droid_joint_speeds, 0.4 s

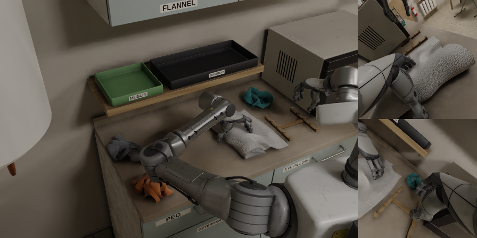R joints 60 74 -57 125 51 -58 56, 656 -241 144, 16 6 -99, 93 32 17, 49, tips 13 18 134, 25 83 135, 7 83 135, -11 84 132. L joints 61 39 -55 96 83 -60 -17, 672 34 11, 1 -4 -100, -23 97 -4, 104, tips 8 21 127, 25 -125 127, 6 -125 128, -11 -126 124. Torso joints 661. Base. Camera -419 521 996, 78 -18 -61, -23 -97 -1

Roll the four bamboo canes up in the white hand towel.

[0.00, 0.00, 0.00, 0.00, 0.00, 0.00, 0.00, 0.52, 0.000, 0.000, 0.000, 0.000, 0.000, 0.000, 0.000, 0.000, 0.000, 0.000, 0.000, 0.000, 0.01, 0.00, 0.01, 0.00, 0.01, -0.01, 0.00, 0.00, 0.001, -0.011, 0.005, 0.000, 0.012, 0.012, 0.000, 0.014, 0.010, 0.000, 0.013, 0.010, 0.000, 0.000, 0.000, 0.000]
